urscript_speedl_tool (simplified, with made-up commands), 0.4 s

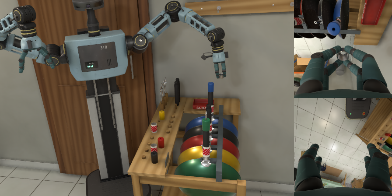R -507 354 1224, 0 100 0, 98 0 22, 112, tips 19 -66 131, 19 66 131, -19 66 131, -19 -66 131. L 359 569 1524, 14 99 -1, 22 -2 98, 6, tips 19 11 130, 19 -12 131, -19 -7 130, -19 6 130. Base. Camera 847, -3 40 91, 100 8 0

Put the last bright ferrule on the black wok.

right: speedl(in_tool([0.000, -0.001, 0.000, 0.00, 0.00, 0.00]), a=5)
right: rq_move(0)
right: set_thumb([0.000, 0.000, 0.000])
right: set_index([0.000, 0.000, 0.000])
right: set_middle([0.000, 0.000, 0.000])
right: set_ring([0.000, 0.000, 0.000])
left: speedl(in_tool([0.075, -0.219, -0.017, 0.06, 0.03, 0.39]), a=5)
left: rq_move(255)
left: set_thumb([0.000, 0.000, 0.000])
left: set_index([0.000, 0.000, 0.000])
left: set_middle([0.000, 0.000, 0.000])
left: set_ring([0.000, 0.000, 0.000])
set_base([0.000, 0.000, 0.000])
